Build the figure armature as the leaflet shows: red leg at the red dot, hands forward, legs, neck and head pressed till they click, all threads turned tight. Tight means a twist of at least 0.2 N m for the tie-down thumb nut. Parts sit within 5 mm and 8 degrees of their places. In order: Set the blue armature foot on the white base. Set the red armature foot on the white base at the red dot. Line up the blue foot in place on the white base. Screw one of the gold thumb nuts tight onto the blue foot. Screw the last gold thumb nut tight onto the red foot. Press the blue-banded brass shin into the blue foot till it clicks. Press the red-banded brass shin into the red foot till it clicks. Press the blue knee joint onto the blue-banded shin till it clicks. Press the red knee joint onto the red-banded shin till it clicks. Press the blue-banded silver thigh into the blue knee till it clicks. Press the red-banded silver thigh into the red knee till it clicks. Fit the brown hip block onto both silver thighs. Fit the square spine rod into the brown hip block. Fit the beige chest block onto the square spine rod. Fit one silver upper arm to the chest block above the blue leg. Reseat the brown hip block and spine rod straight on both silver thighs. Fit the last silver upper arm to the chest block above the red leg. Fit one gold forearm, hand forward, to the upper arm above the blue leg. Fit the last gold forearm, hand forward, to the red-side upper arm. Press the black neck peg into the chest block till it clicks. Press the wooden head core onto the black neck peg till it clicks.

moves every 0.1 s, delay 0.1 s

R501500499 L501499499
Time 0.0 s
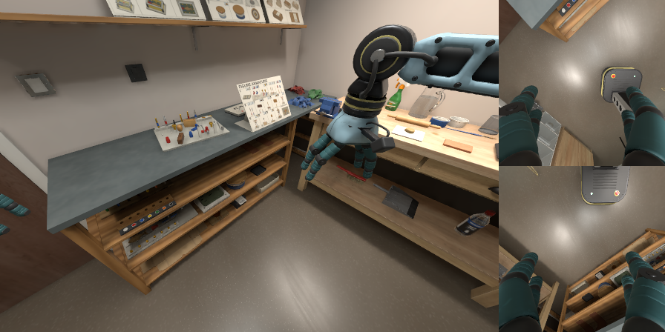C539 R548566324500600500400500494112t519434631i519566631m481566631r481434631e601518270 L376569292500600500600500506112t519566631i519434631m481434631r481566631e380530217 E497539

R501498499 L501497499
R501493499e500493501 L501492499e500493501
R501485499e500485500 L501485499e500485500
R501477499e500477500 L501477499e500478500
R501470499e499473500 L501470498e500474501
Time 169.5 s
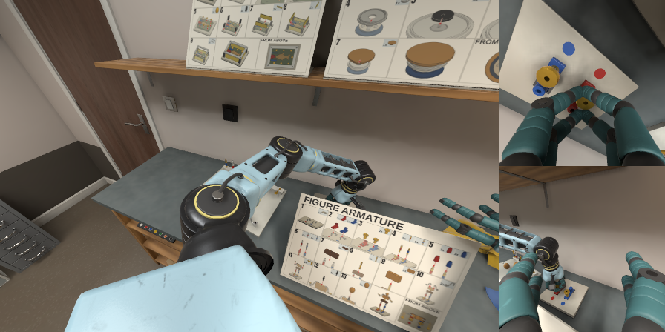C538 R626584313490508599599501510112t519434631i519566631m481566631r481434631e580582201 L590651366498598517405504469000t520505630i519496631m481495631r481505631e519572344 E572538

Li500531475m500531475
Lt499482488i500530476r500469475
L499499500t499484489i500527478m500528477r500472477
L497501503501498500500t499497495i500511490m500512489r500488489
L495501505t499515501i500486500m500487499r500513499
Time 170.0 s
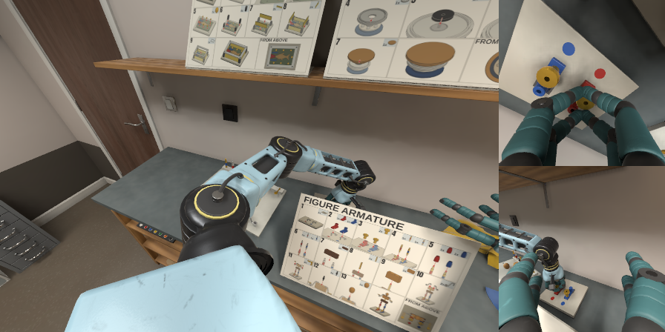C538 R626584312490508599599501510112t519434631i519566631m481566631r481434631e580582201 L590651366498598517405504469000t519506629i519497630m481495630r481505630e519572344 E572538

L495501505t499523502i500473502m500475501r500525501
L495500504501499501500t499523504i500474503m500475503r500525503
L494500503t499520503i500482502m500483502r500518502
Lt500507501i500493501m500493501r500507501
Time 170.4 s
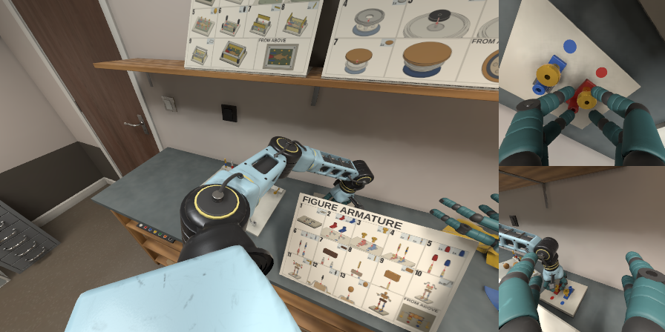C538 R626584313490508599599501510112t519434631i519566631m481566631r481434631e579582201 L589651368497598518405504468030t519524630i519478631m481478630r481522630e518572345 E572538

Lt500499500i500499500m500499500r500501500
Lt500496500i500501500m500501500r500498500
Lt500496500i500502500m500502500
Lt500497500r500498500
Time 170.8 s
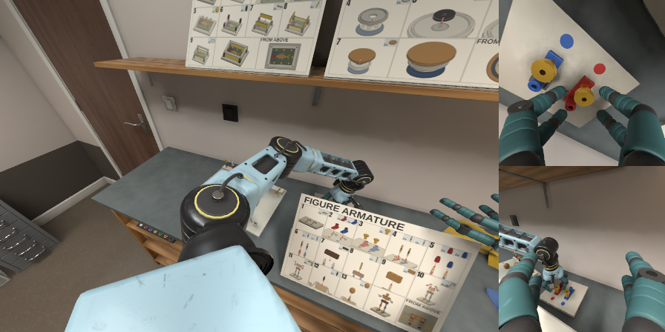C539 R626584312490508599599501510112t519434631i519566631m481566631r481434631e580582200 L589651367497598518405503468041t519529631i519472631m481471631r481529631e519572344 E572538

Li500502500m500502500r500498500
hold
Lt500499500
Lt500499500i500501500m500501500r500499500
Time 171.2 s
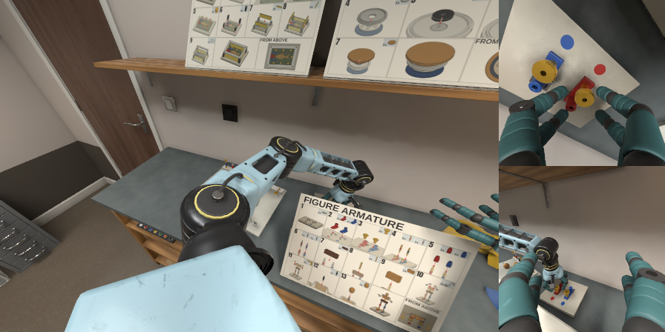C539 R626584312490508599599501510112t519434631i519566631m481566631r481434631e580582200 L589651367497598518405503468037t519527631i519473631m481473631r481527631e519572344 E572538

Lm500501500
L499498498500495500500t500499500i500501500m500502500r500499500
L497495498500483500500m500501500
L495492496501467500500
L494492494501449500500
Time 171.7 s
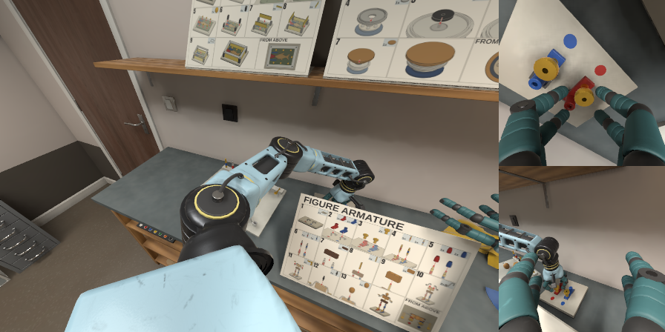C539 R626584312490508599599501510112t519434631i519566631m481566631r481434631e580582200 L589651367495598518410503457035t519525631i519474631m481475631r481526631e519572344 E572538

L493494492501436500500
L494499490500429500500
L496503490500430500500
L497505490501438500500
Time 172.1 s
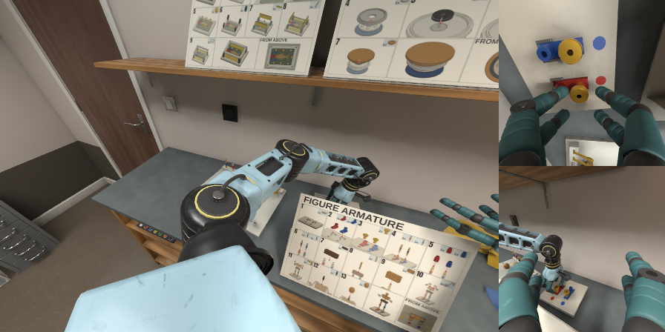C538 R626584312490508599599501510112t519434631i519566631m481566631r481434631e580582200 L587649365484598510462503407034t519525631i519475631m481475631r481525631e523572341 E572538

L498505492501452501500
L498503494501471501500
Li500502499
hold
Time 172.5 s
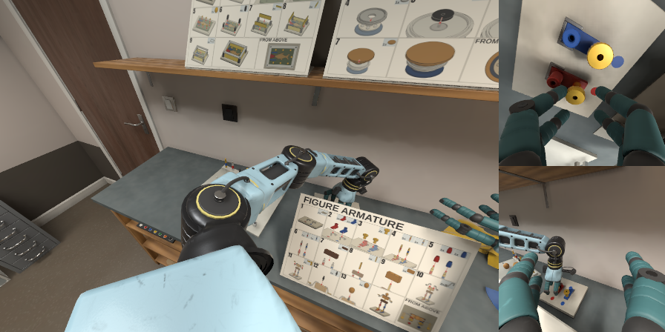C539 R626584312490508599599501510112t519434631i519566631m481566631r481434631e580582200 L586651363481598501515503401036t519525631i519473631m481475631r481525631e527575338 E572538

Li500503499
hold
Lt500497500i500501500m500503500r500497500
Lt500495500i500500501m500505500r500496500
Li500499500r500496500
Lt500495500m500505500r500496500
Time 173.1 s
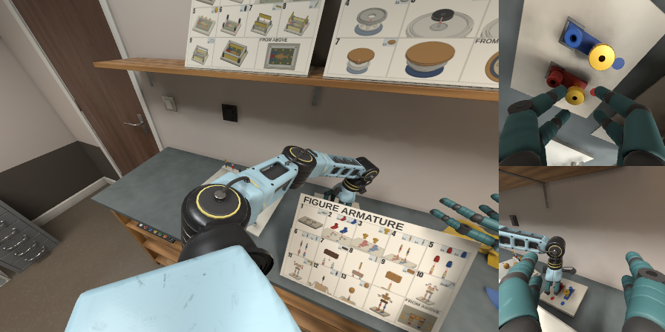C539 R626584312490508599599501510112t519434631i519566631m481566631r481434631e580582200 L586651363481598500516504401034t519523631i519473631m481477631r481524631e527575338 E572538

Lt500495500m500505500r500496500
L497500499500501500500t500495500m500505500r500496500
Lt500495500m500505500r500496500
L497499499500502500500t500495500m500505500r500496500
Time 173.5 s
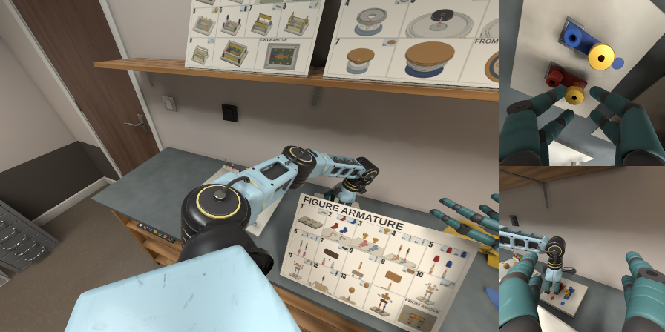C538 R626584312490508599599501510112t519434631i519566631m481566631r481434631e580582200 L586651363481598500516504401029t519517631i519472631m481482631r481519631e527575338 E572538

Lt500495500m500505500r500496500
Lt500495500m500505500r500496500
Lt500495500m500505500r500496500
L498499498500501500500t500495500m500505500r500496500
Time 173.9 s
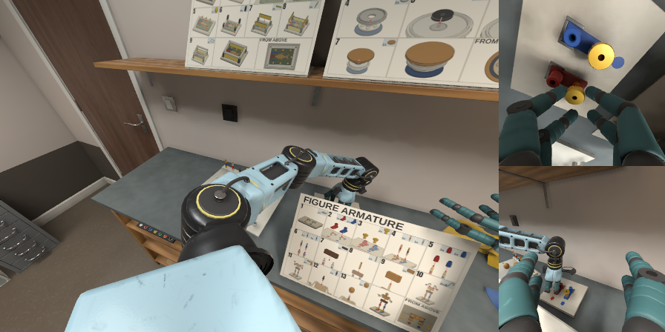C538 R626584312490508599599501510112t519434631i519566631m481566631r481434631e580582200 L586651363481598501515503401022t519511631i519472631m481488631r481515631e527575338 E572538

Lt500501500m500505500r500496500
L498499499500501500500t500501499m500505500r500502500
Lt500496498i500505499m500504498r500497498
L498500499500501500500t500486494i500519495m500516491r500484492
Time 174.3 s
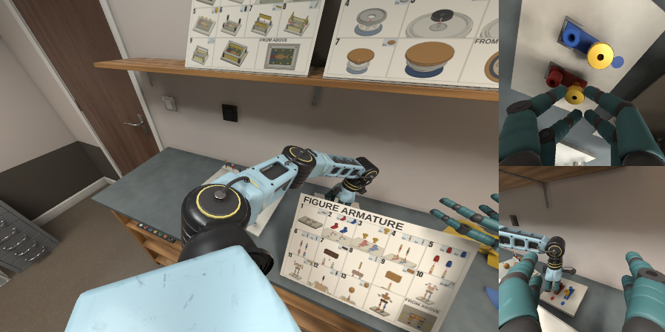C538 R626584312490508599599501510112t519434631i519566631m481566631r481434631e580582200 L586651363481598501514503401022t519510631i519472631m481494631r481512631e527575338 E572538

Lt500481491i500527491m500522486r500475487
Lt500481490i500530489m500523485r500475486
Lt500480489i500532486m500525483r500474484
Lt500479488i500535484m500527480r500472482
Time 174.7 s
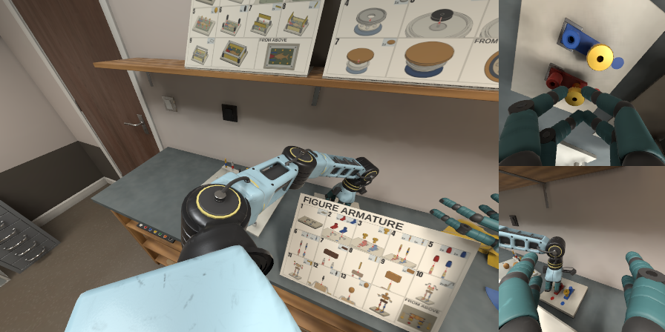C538 R626584312490508599599501510112t519434631i519566631m481566631r481434631e580582200 L586651363481598501513503401015t519506630i519475630m481497629r481507629e527575338 E572538

hold
L496498498t499481489
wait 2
L495498499500508500500
L495498500500516500500
L495498501500521500500
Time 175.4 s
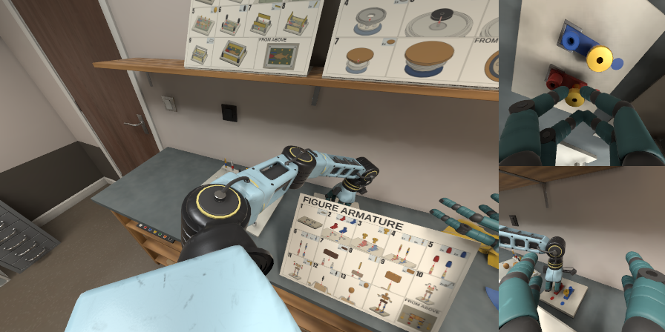C539 R626584312490508599599501510112t519434631i519566631m481566631r481434631e579582200 L586651363481598501511503401013t519505629i519476630m481497629r481507629e526575338 E572538

L495498502500523500500
L494499502500523500500
L493498502500523500500t499485491i500525487m500529479r500471481
L494497503501524500500
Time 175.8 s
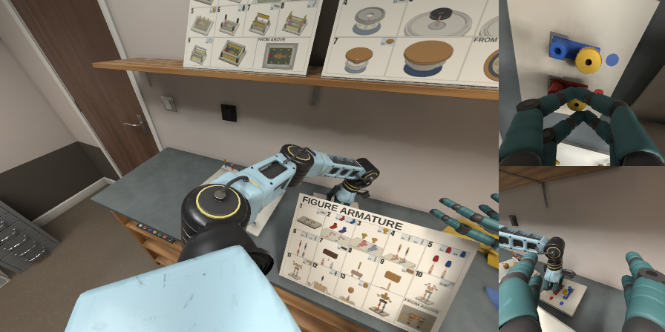C539 R626584312490508599599501510112t519434631i519566631m481566631r481434631e579582200 L586652363482598506485503401000t520495624i519487627m481498628r481508629e524574339 E572538

L495497503501524500500t499491495r500469480
L496498504500524500500t499491495
L496498504500523500500t499511507i500494503m500498502r500500502
L497499503500523500500r500499502
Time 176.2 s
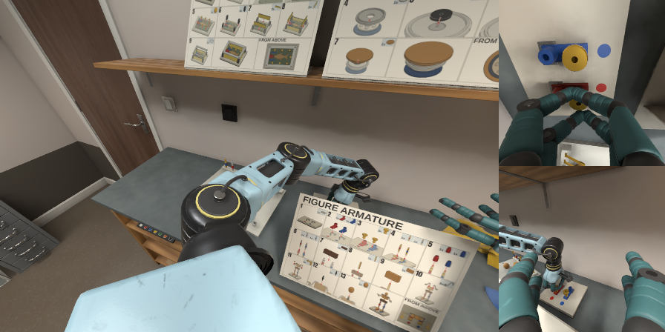C538 R626584313490508599599501510112t519434631i519566631m481566631r481434631e579582200 L587651365485598511458504409000t520493624i519487628m481498629r481507629e523574341 E572538

L497499503500523500500
L497500503500524501500i500498501r500496499
L497500502500524501500t499500501i500515495m500515492r500485492
L497501502501523501500t499492496i500528487m500527483r500473483
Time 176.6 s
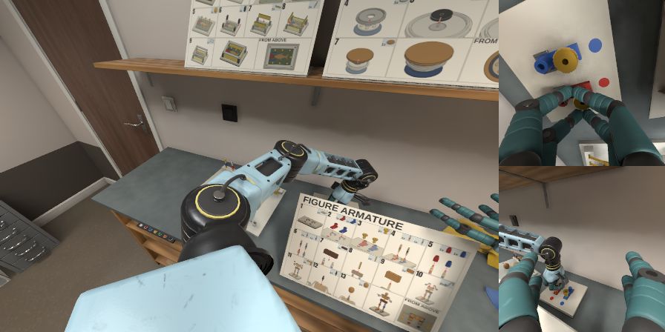C538 R626584313490508599599501510112t519434631i519566631m481566631r481434631e579582200 L588651366489598514435504424000t520495626i519481631m481494631r481508632e521573342 E572538

L496501502501517500500t498488491i500534480m500534475r500467476
Lt498489492i500533481r500468477
Li500532481
hold
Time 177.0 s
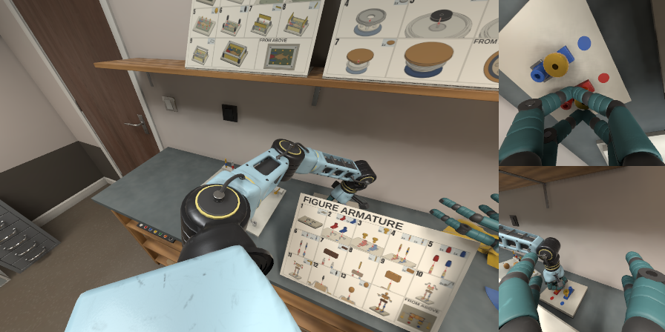C538 R626584313490508599599501510112t519434631i519566631m481566631r481434631e580582201 L588651367492598517421504439000t520493625i519485630m481497630r481506630e520573343 E572538

L498499499500500500500
hold
hold
Lt499490493i500531481m500531476r500469477
Lt499491493i500530482
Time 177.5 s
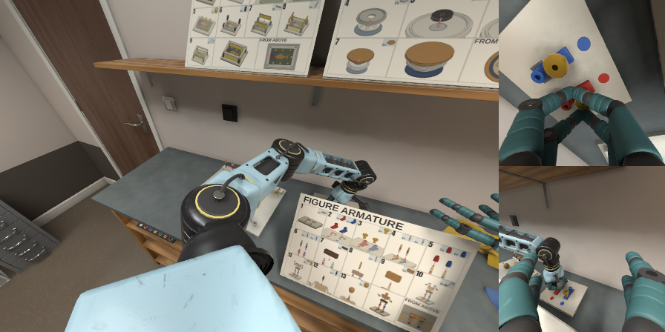C538 R626584313490508599599501510112t519434631i519566631m481566631r481434631e580582200 L588651366493598517420504440000t519494625i519485630m481497630r481506630e520573343 E572538

hold
L498497500t499496496i500525486m500525482r500475483
L497493500t499513504i500508496m500503495r500495495
L497489499t499524506i500491501m500481501r500516501
L496486499t499527506i500486502m500477501r500521501
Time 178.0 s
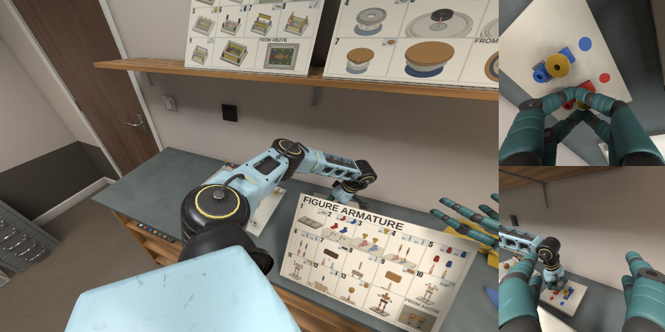C539 R626584312490508599599501510112t519434631i519566631m481566631r481434631e580582200 L588650366493598517420504440000t519498625i519487629m481495630r481507630e520573343 E572538

L495487500500491500500t499525505m500479502
L496489501500479500500t499519502
L496493501499462500500t500508500i500496500
L496497500499449500500t500503500
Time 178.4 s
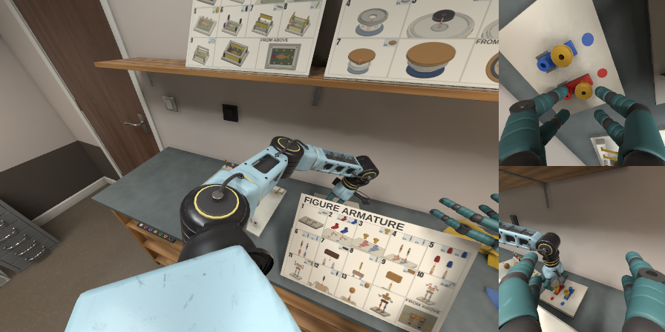C539 R626584312490508599599500510112t519434631i519566631m481566631r481434631e581582200 L588647367490598515430504429037t518527631i519474631m481474631r481526631e520571344 E572538

L494499498499440500500
L492499496499435500500t500499500
L492498493499433500500
L492498492499432500500
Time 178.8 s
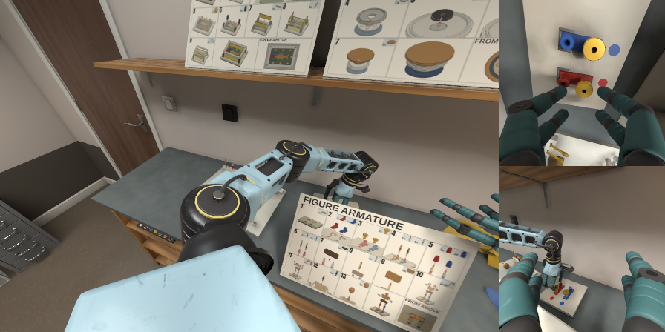C538 R626584312490508599599501510112t519434631i519566631m481566631r481434631e580582200 L586646366484599503493502400039t518528631i519473631m481473631r481527631e523572341 E572538

L495499490499433500500
L498501489499435500500
L501502490499439500500
L502503491499444500500
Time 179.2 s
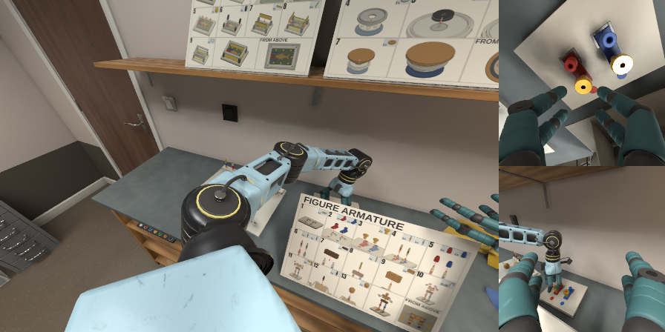C539 R626584312490508599599501510112t519434631i519566631m481566631r481434631e580582200 L585647363487599489566501425038t518527631i519473631m481473631r481527631e522574341 E572538

L503504493499454500500
L502505495499463500500
L501506497499476500500
L500506498
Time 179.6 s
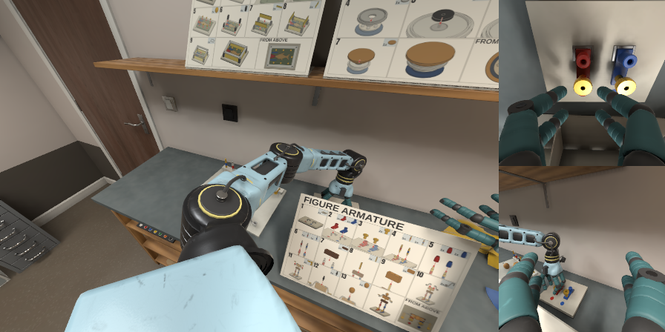C539 R626584312490508599599501510112t519434631i519566631m481566631r481434631e580582200 L586648361494598483595500470038t518527631i519473631m481473631r481527631e520575343 E572538

L500506499
L499505498
L499503498
hold
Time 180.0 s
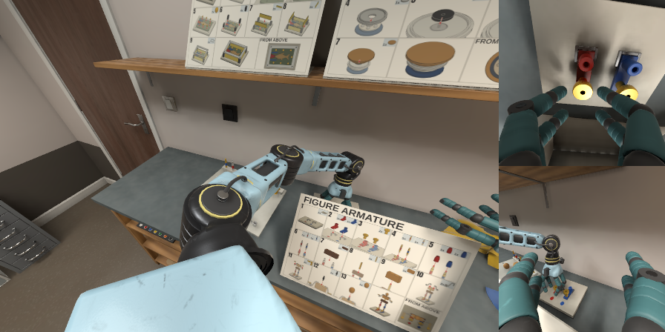C539 R626584312490508599599501510112t519434631i519566631m481566631r481434631e580582200 L587651361495598482597500476038t518527631i519473631m481473631r481527631e520576342 E572538

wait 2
Lt500495500i500505500m500505500r500495500
hold
Lt500495500i500505500m500505500r500495500
Lt500495500i500505500m500505500r500495500
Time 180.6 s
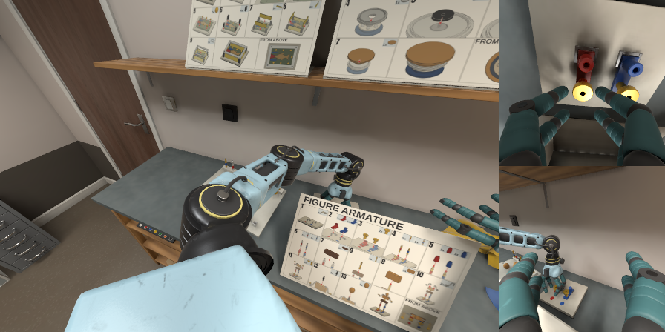C539 R626584312490508599599501510112t519434631i519566631m481566631r481434631e580582200 L587651361495598482597500476032t518524631i519475631m481476631r481525631e521576342 E572538

Lt500495500i500505500m500505500r500495500
Lt500495500i500505500m500505500r500495500
Lt500501500i500505500m500505500r500495500
Li500499500m500505500r500495500
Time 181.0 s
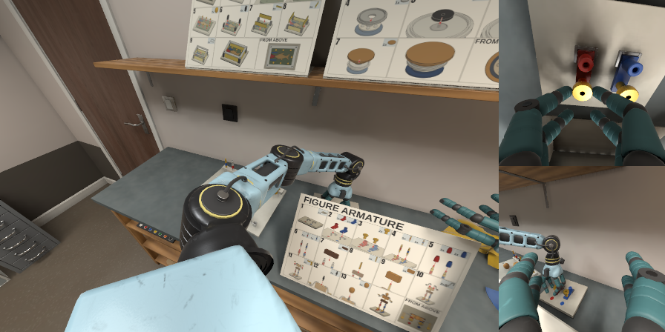C539 R626584312490508599599501510112t519434631i519566631m481566631r481434631e580582200 L587651361495598482597500476024t518520631i519480631m481481631r481519631e521576342 E572538

Lm500505500r500495500
Li500499500m500505500r500495500
Lm500505500r500495500
Lm500505500r500495500
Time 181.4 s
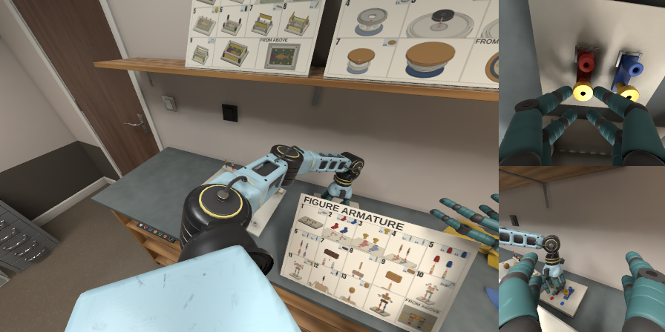C539 R626584312490508599599501510112t519434631i519566631m481566631r481434631e580582200 L587651361495598482597500476026t518522631i519480631m481486631r481514631e521576342 E572538

Lm500505500r500495500
Lm500505500r500495500
Lm500505500r500495500
Lt500498499i500503499m500503499r500498499
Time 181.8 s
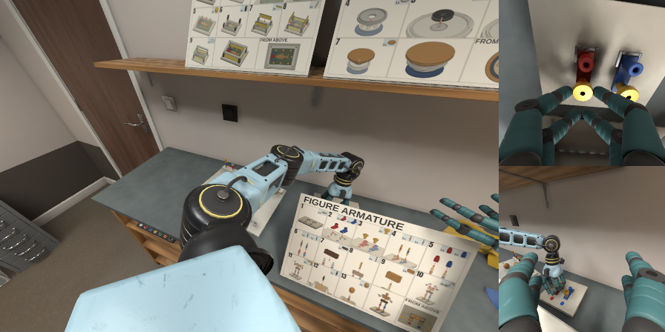C539 R626584312490508599599501510112t519434631i519566631m481566631r481434631e580582200 L587651361495598482597500476026t518522631i519480631m481492631r481509631e521576342 E572538

Lt500488496i500518493m500516491r500485492
Lt500479491i500531485m500527482r500473482
Lt500476489i500535480m500532476r500468477
Lm500531478
hold
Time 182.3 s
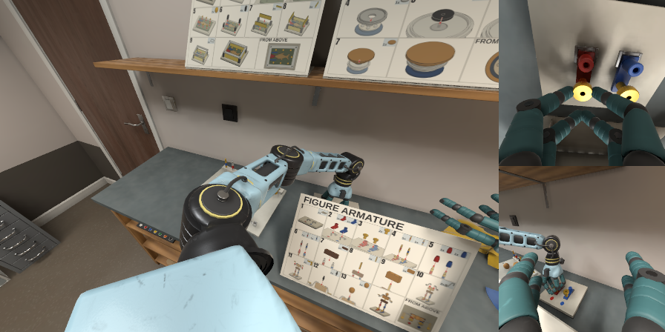C539 R626584312490508599599501510112t519434631i519566631m481566631r481434631e580582200 L587651361495598482597500475020t518519630i519483630m481496630r481505630e520576342 E572538

hold
hold
hold
L498498498
hold
hold
L498498498500501500500
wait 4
L498498498501501499500
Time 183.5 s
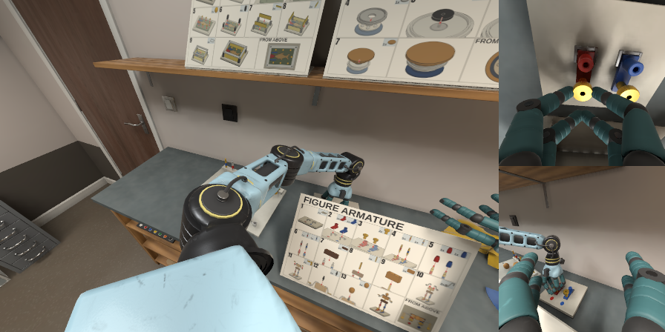C539 R626584312490508599599501510112t519434631i519566631m481566631r481434631e580582200 L586651361495598482597500474019t518519630i519483630m481496630r481505630e520576342 E572538

L498498498501503499500
L497498498500505500500
L497498499500507500500
L497498499500507500500
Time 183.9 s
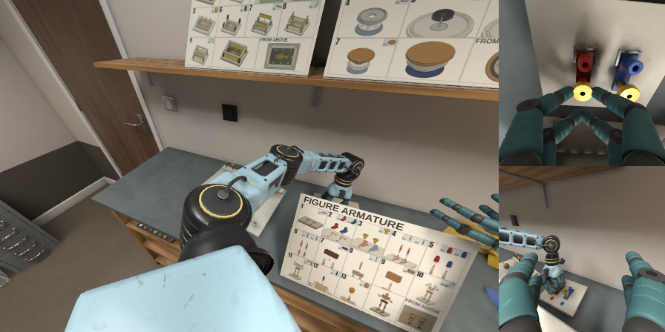C539 R626584312490508599599501510112t519434631i519566631m481566631r481434631e580582200 L586651361495598482596500471019t518519630i519483630m481496630r481505630e520576342 E572538

hold
L498498498
hold
hold
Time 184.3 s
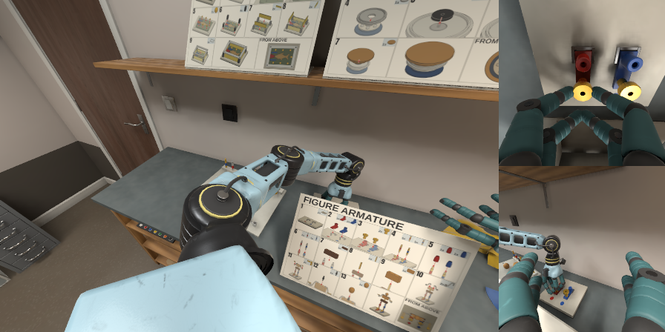C539 R626584312490508599599501510112t519434631i519566631m481566631r481434631e580582200 L586651361494598482594500466019t519519630i519483630m481496630r481505630e521576342 E572538

L497498499500508500500
L496498499500515500500
L497498499500514500500
hold
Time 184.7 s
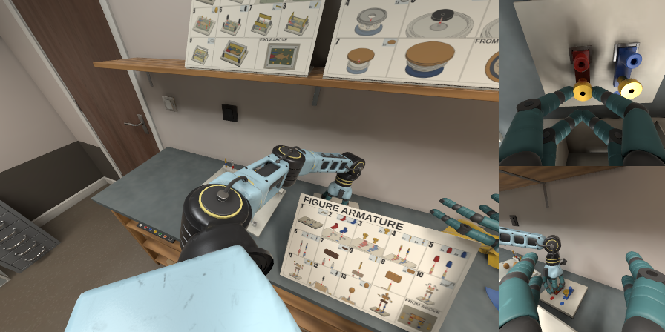C539 R626584312490508599599501510112t519434631i519566631m481566631r481434631e580582200 L586651361492598483590500457019t519519630i519483630m481496630r481505630e521576341 E572538

hold
hold
L498498498
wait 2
Lt500488496i500519492m500517491r500483491
Lt500499500i500499500m500501500r500501500
Lt500502500i500498500m500498500r500502500
Lt500504500i500496500m500496500r500504500
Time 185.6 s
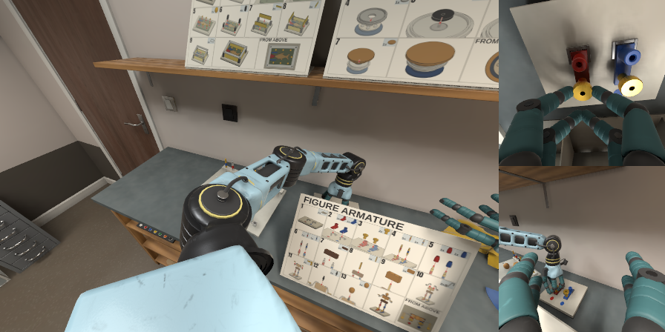C539 R626584312490508599599501510112t519434631i519566631m481566631r481434631e580582200 L586651361491598483588500453021t520519630i519482631m481495630r481506630e522576341 E572538

Lt499511500i500490500m500484500r500515500
Lt499516500i500486500m500478500r500521500
Lt499511501i500491501r500519501
Lt500502501i500496500m500487500
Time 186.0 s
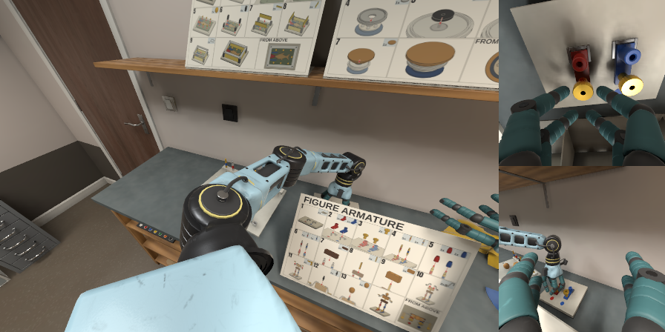C539 R626584312490508599599501510112t519434631i519566631m481566631r481434631e580582200 L586651362491598483588500453039t519529630i519474631m481483631r481518631e522576341 E572538

Lt500496501
Lr500503500
L498494498
L498486499
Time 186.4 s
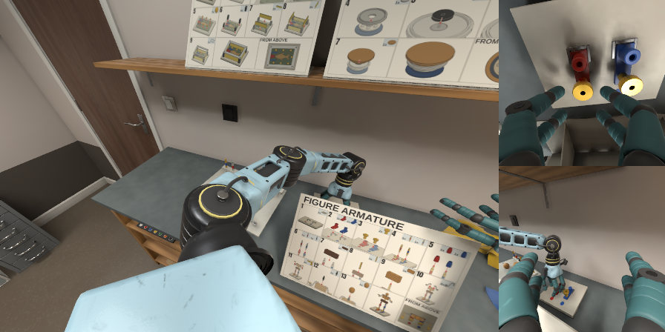C539 R626584312490508599599501510112t519434631i519566631m481566631r481434631e580582200 L586651362491598483588500453045t519531631i519470631m481471631r481529631e522576341 E572538

L492478503502494501500
L483471509505485503500
L470470517508473506500
L460473525511463507500
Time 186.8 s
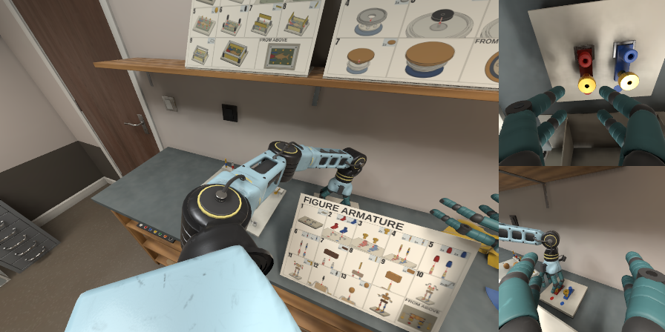C538 R626584312490508599599501510112t519434631i519566631m481566631r481434631e580582200 L584645363491598485591502459044t519530631i519470631m481471631r481530631e518573344 E572538

L453479529512457508500
L451483531513454507500
L450487531514453507500
L450489532515453505500
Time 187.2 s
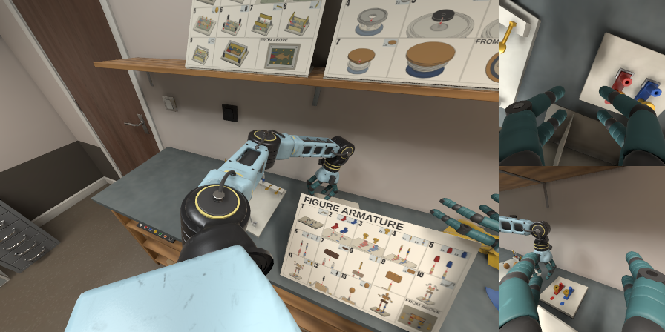C539 R626584312490508599599501510112t519434631i519566631m481566631r481434631e580582200 L570637373488599494599512505044t519530631i519470631m481471631r481530631e504569351 E572538

L450490532515453504500
L451490532516453503500
L451491531516453502500
L451492531517453501500
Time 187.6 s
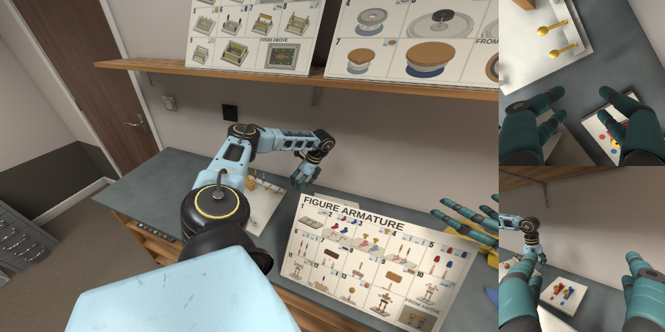C539 R626584312490508599599501510112t519434631i519566631m481566631r481434631e580582200 L553634384485599504580510559044t519530631i519470631m481471631r481530631e491566354 E572538

L451493531517454500500
L451494532518454498500
L451494531518455497500
L450495532519455496500
